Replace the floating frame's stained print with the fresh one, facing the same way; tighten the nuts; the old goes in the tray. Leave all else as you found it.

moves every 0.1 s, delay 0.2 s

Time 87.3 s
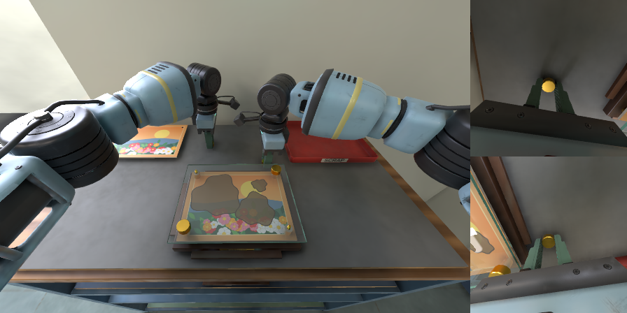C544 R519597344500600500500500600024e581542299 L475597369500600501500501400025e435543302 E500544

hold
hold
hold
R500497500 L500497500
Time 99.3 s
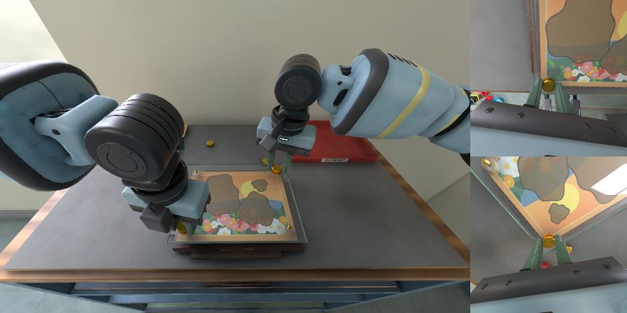C544 R522583325500600501404500527024e592537294 L472583290501600500600499491025e395526291 E500544

R501501500499441499500 L500500501501442500500
R500501500499442499500 L499500501502441501500e502488497
R500501500499446499500 L499500501502446501500
R500501500499466500500 L499500501501466500500
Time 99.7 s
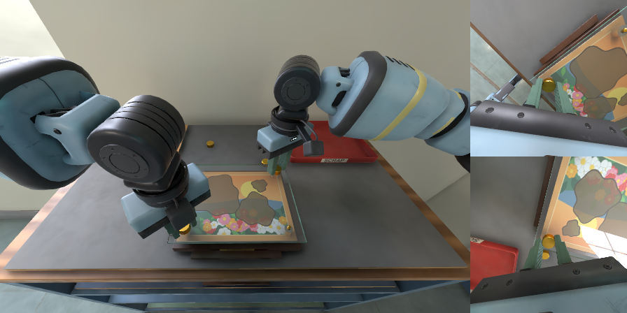C544 R522584325500600500418500442024e592538295 L472584290500600500570500571025e396521290 E500544

R500501499500488500500 L499500500501488500500
hold
hold
R500501500500525500510e500496500 L499500500500525500510e499501500
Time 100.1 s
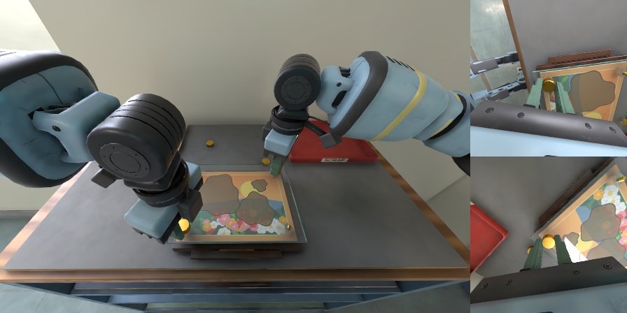C544 R522583325500600501449501414024e592539295 L472583290500600500535500594025e396518289 E500544

R500501500500550500500 L499500500499550500509
R500500500501559500500 L500500500499559500500
R500499500501559500500e500496499 L500500501499559500500e498509502
R500499500501559500500 L500500501499559500500
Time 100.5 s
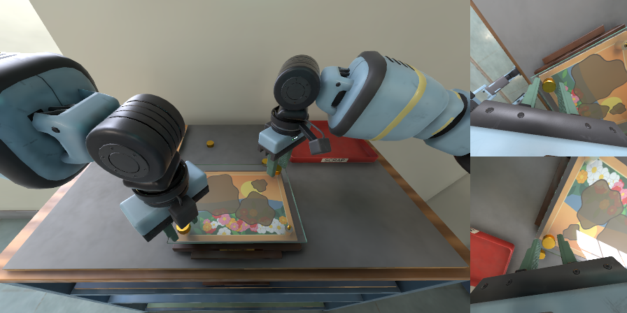C544 R522584325500600500415500447034e592538295 L472584290500600500574500567034e396519289 E500544

R500499500501558501500e501495499 L500499500499558500500
R500500500501558501500 L500500500499558500500
R500500500501559500500 L500500500499559500500
R500501500500559500500e499496500 L500501500499559500500e500509502
